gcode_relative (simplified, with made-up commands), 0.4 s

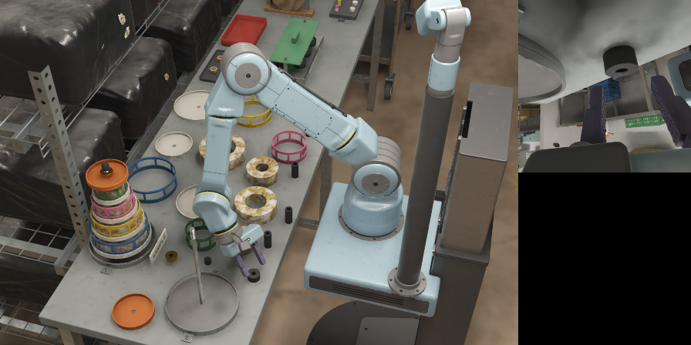R 315 248 43, -50 28 -82, -50 -86 1, 43. Base. Camera -85 1289 1382, 24 -70 -68, -95 -30 -3

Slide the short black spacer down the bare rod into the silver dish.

G91 G1 X-2.1 Y-1.9 Z-21.8 A-0.2 B0.0 C-0.1 S43.0
